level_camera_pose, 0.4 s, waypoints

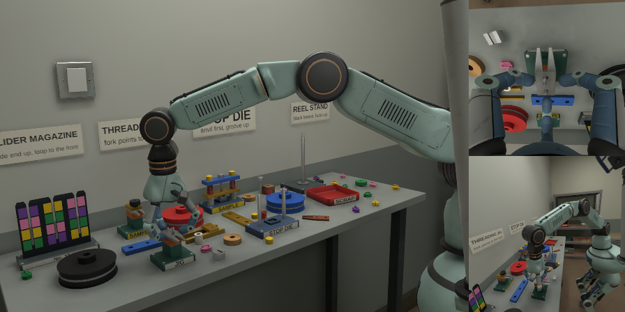R -163 352 848, 0 100 4, -100 0 -7, 42, tips 0 -30 132, 25 15 132, -25 14 132. Base. Camera 414, -1 20 98, 100 4 0
R459588462500600504400500493042t500500500i500500500m500500500 B500500500

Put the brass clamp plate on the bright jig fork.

R460579463500600504400501490043i501500500m499500501
